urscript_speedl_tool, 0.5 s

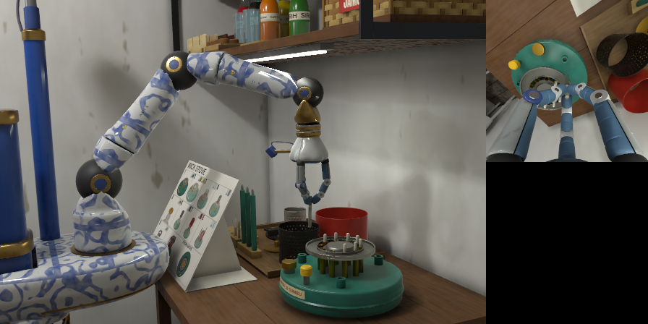R 153 278 1298, 1 100 0, 60 0 80, 2, tips 0 -9 146, 8 4 146, -9 5 147. Base. Camera 500, 0 14 99, 100 3 0

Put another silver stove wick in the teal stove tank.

speedl(in_tool([-0.083, -0.061, 0.022, 0.00, 0.01, 0.00]), a=5)
rq_move(255)
set_thumb([0.000, 0.000, 0.000])
set_index([0.000, 0.000, 0.000])
set_middle([0.000, 0.000, 0.000])
set_base([0.000, 0.000, 0.000])
